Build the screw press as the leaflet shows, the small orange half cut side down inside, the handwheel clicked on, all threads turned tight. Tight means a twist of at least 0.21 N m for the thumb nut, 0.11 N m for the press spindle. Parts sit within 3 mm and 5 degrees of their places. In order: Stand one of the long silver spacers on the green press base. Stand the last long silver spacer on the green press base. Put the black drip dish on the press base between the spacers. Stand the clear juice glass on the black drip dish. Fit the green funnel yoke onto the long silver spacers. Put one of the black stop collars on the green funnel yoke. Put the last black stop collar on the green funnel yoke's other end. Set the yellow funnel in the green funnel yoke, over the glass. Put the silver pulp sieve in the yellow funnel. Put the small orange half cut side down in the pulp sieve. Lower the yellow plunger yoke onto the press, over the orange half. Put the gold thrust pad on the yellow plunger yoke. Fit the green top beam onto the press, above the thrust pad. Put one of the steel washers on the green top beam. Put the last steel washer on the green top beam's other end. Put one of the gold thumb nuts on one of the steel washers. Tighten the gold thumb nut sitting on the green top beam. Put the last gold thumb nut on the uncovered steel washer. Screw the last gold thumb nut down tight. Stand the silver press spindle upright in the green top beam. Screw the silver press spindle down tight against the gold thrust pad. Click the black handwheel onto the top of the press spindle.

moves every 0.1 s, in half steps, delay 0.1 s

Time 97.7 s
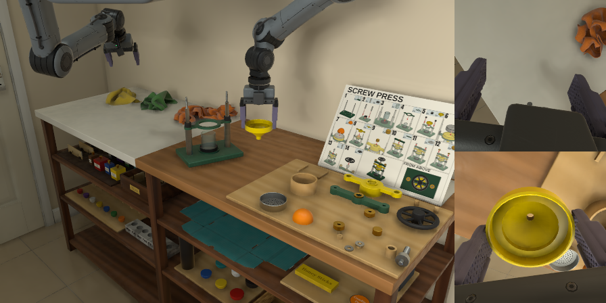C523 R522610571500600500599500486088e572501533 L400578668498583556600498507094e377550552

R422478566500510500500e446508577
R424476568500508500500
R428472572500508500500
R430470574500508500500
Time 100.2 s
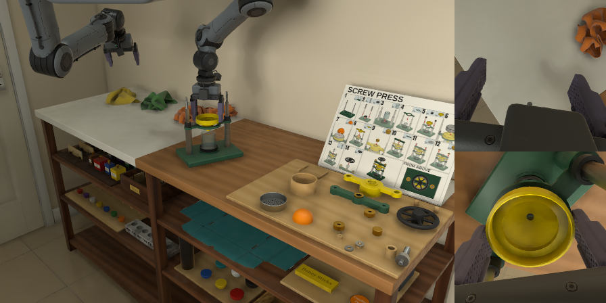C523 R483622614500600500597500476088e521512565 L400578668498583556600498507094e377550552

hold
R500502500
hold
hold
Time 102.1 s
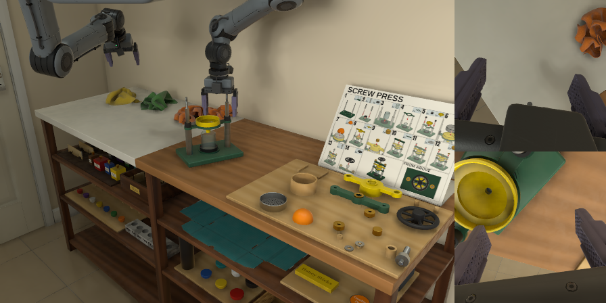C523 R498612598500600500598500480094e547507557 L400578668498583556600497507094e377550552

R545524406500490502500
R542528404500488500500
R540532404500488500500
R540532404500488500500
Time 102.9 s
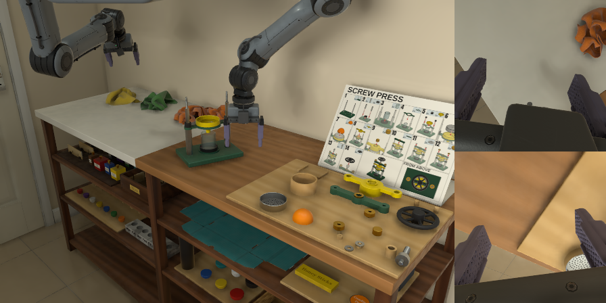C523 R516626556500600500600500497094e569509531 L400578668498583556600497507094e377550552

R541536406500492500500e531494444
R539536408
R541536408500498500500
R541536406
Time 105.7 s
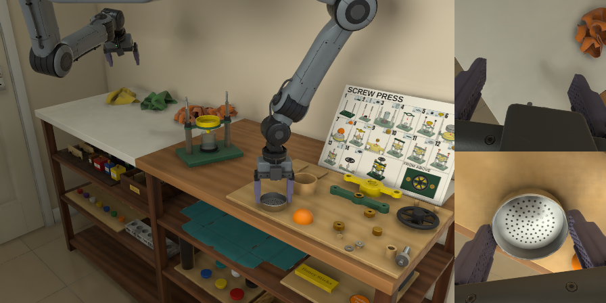C523 R534649517500600500600500501079e575514507 L400578668498583556600497507094e377550552

R500500500500500500490
R500500500500500500490
R500500500500500500490
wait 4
R500488500
R498476504
R493466518
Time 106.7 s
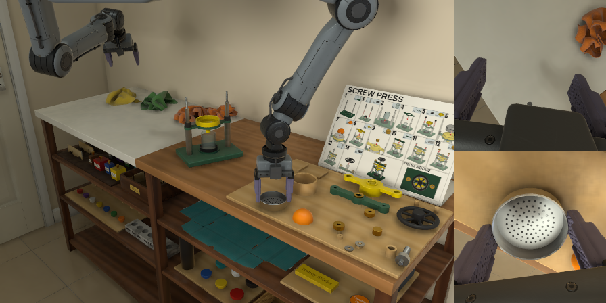C523 R534647517500600500600500501078e576512507 L400578668498583556600497507094e377550552

R482460535
R471454556
R462450576
R459450584e493492550
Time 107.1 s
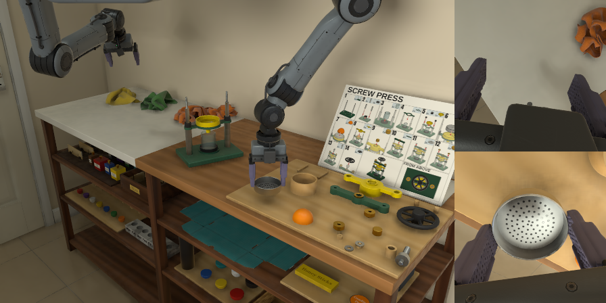C523 R528637528500600500600500501078e577509511 L400578668498583556600497507094e377550552

R459452586
R461454586500500500500
R461456586
R465458590
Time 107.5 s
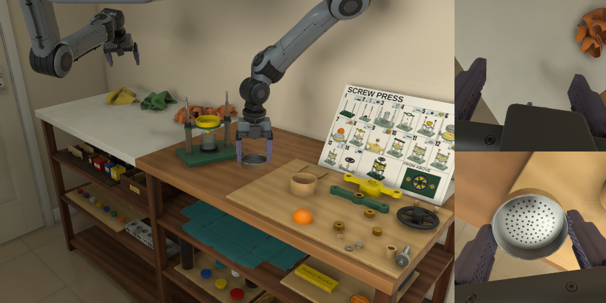C523 R519626547500600500600500501078e573509523 L400578668498583556600498507094e377550552

R467458592
R467458592
R467460592
R467462592
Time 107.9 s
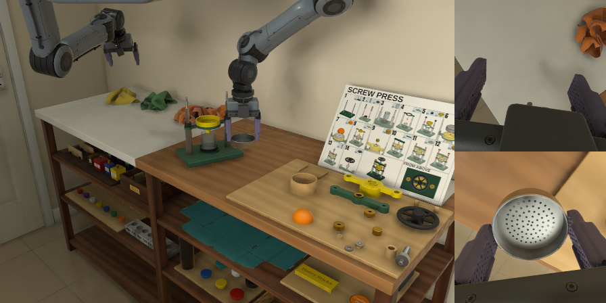C523 R512617568500600500600500501078e567508536 L400578668498583556600498507094e377550552

R465464592e458486568
R461464592
R455464590
R449466585
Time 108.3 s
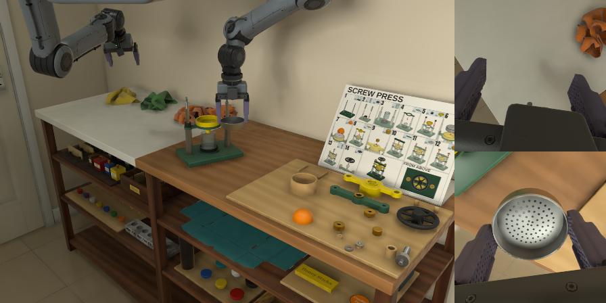C523 R503609588500600500600500501078e556505550 L400578668498583556600498507094e377550552

R445468583
R441474583
R437484581
R442510569
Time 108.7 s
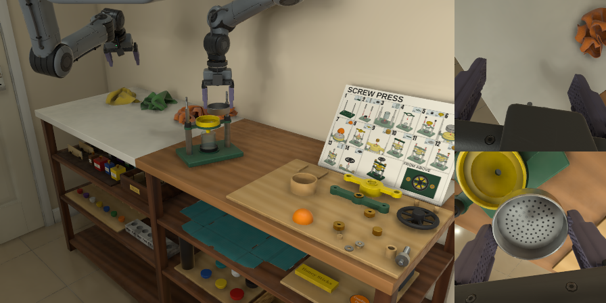C523 R490604606500600499600500501078e540504563 L400578668498583556600498507094e377550552

R453532553
R474540531
R489536513
R500522502
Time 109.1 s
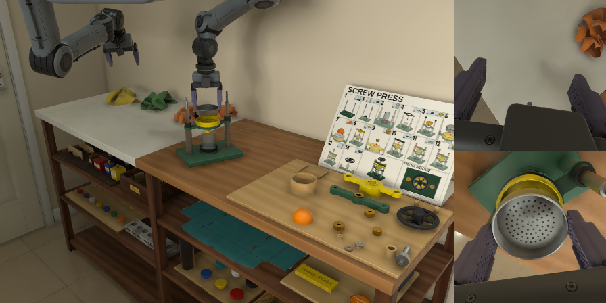C523 R483611614500600499600500501078e527507567 L400578668498583556600498507094e377550552

hold
hold
R502508502
R502518502
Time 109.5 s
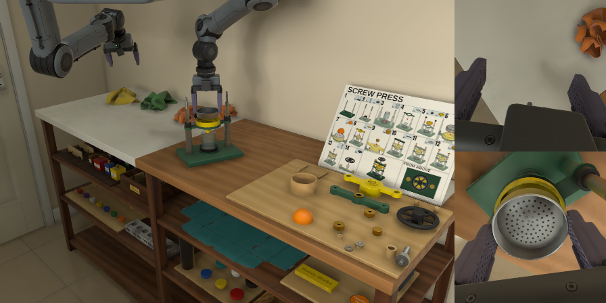C523 R483613614500600500600500501078e526508566 L400578668498583556600497507094e377550552

R500520500
R500518500
R500518498
R500516498
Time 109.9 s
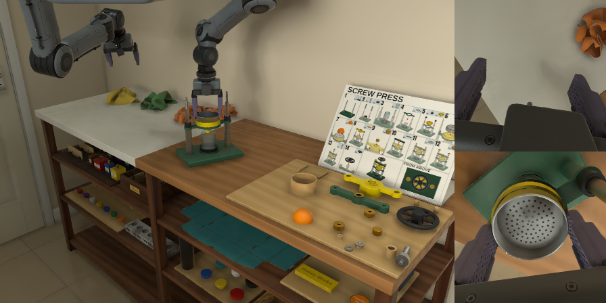C523 R483617614500600500600500501078e524510566 L400578668498583556600498507094e377550552

R500508500
R500502502
hold
hold
R500500500500500500513
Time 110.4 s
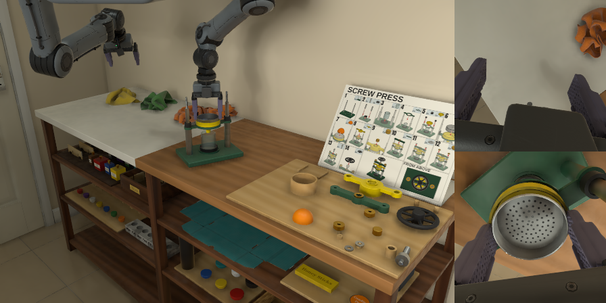C523 R483618614500600500600500501078e524511566 L400578668498583556600498507094e377550552

hold
R500498500
hold
hold
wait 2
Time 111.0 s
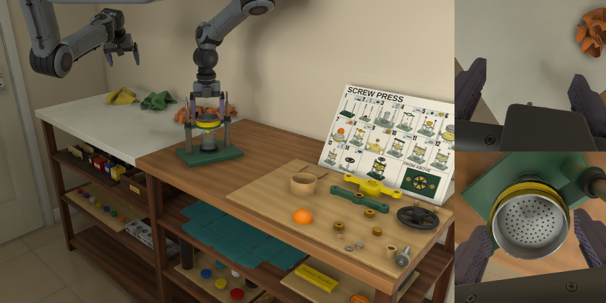C523 R483618614500600500600500501091e524511566 L400578668498583556600497507094e377550552

hold
R500486500
R502468498
R510446493
R525438477
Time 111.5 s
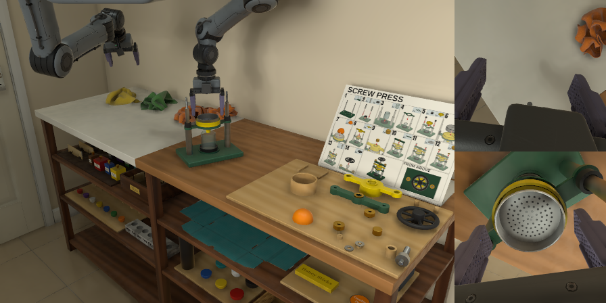C523 R484611613500600500600500501091e529507566 L400578668498583556600497507094e377550552

R549456457
R568482434500498500482
R573504420
R569518416498496500500
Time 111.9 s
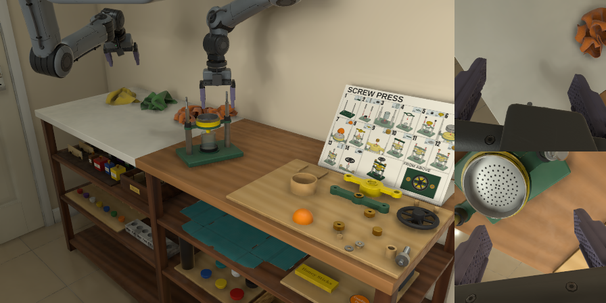C523 R497606600500600501600500502091e548505558 L400578668498583556600497507094e377550552

R561526411498494500500
R557528407500494500500
R552528405500494500500
R548530405500492500500e554496437
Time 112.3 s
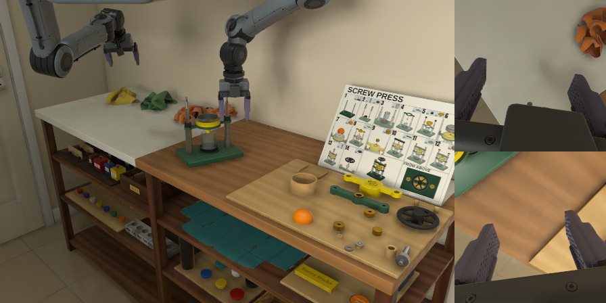C523 R510611580501600500600499507073e563506543 L400578668498583556600497507094e377550552

R546530404500492502500
R548532405498494500500
R548532405500494500500
R546530404500492502500
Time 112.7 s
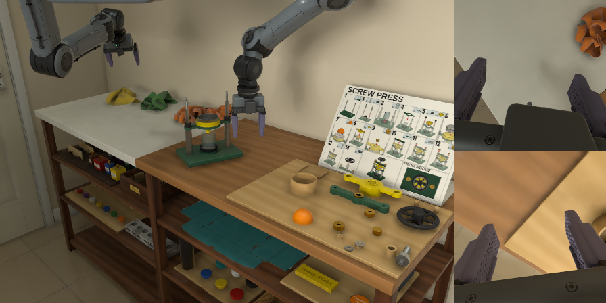C523 R520618559500600500599500512073e573505528 L400578668498583556600497507094e377550552

R548530403500492500500
R547532407500492500500
R548532405500494500500
R550530405500494500500
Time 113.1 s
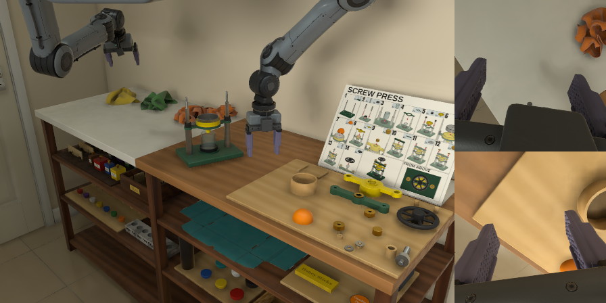C523 R531625538500600500598500518073e580503512 L400578668498583556600497507094e377550552

R549532407500492500500
R549532409500492500500
R549532407500494502500
R551532407502494502500e506490458
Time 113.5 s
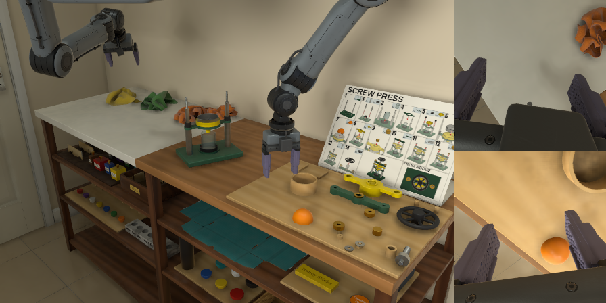C523 R542632517500600499597500523073e583500499 L400578668498583556600497507094e377550552

R549532411502494500500e504492460
R545530420500496500500e500500460
R534524438500498500500e498504472
R520516461500498500500e497506486
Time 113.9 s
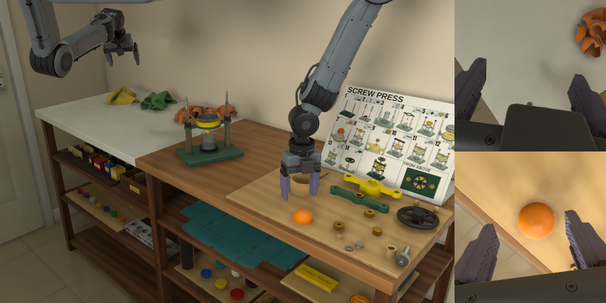C523 R552639500500600500596500526073e583499492 L400578668498583556600497507094e377550552

R509508482500498500500
hold
R500500500
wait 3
R500516500
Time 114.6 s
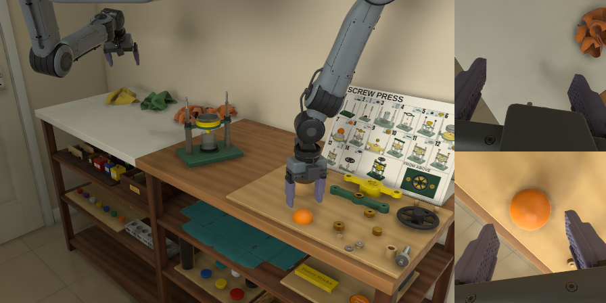C523 R553640498500600500596500527073e583500491 L400578668498583556600497507094e377550552

R500530500
R498536500
R500534500
R500532500
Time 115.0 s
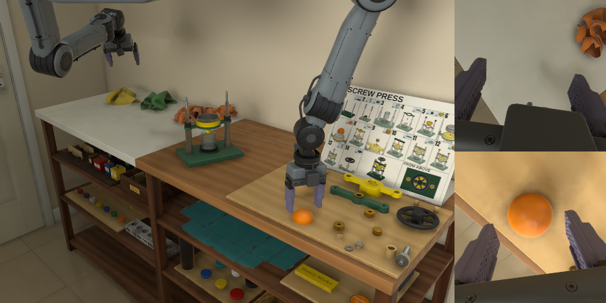C523 R553646498500600500596500527073e580506494 L400578668498583556600498507094e377550552

R500528502
R500516500
hold
hold
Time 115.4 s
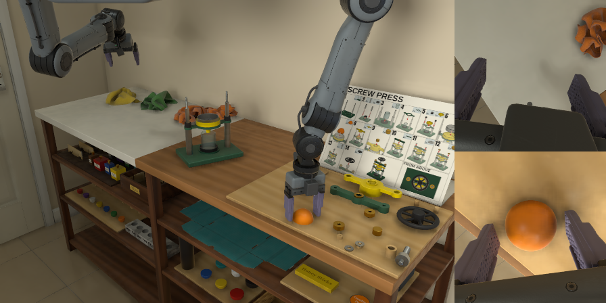C523 R553651498500600500596500527073e579509495 L400578668498583556600498507094e377550552

R500500500500500500497
hold
hold
R500500500500500500497
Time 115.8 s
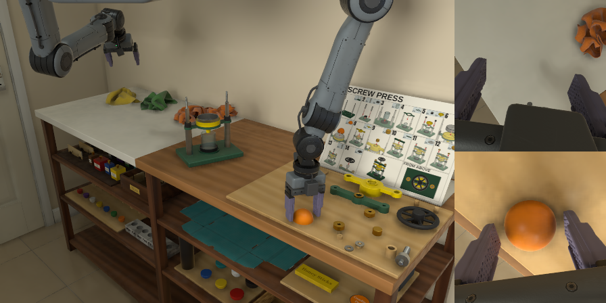C523 R553651498500600500596500527070e579509495 L400578668498583556600497507094e377550552

hold
R500500500500500500497
hold
R500500500500500500497
